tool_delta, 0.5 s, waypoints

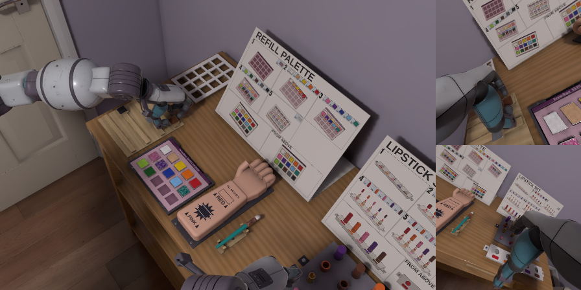R 79 902 286, 0 100 0, 83 0 55, 119, tips 21 -14 152, 30 130 154, 6 130 155. L -140 1062 874, 0 100 -1, -78 -1 -62, 16, tips 24 -32 133, 26 -84 135, 9 -54 93. Camera 1083, 0 81 59, 100 0 0

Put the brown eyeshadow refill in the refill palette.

R500500500 L500500506501500500497t500497500i500504500m500500499
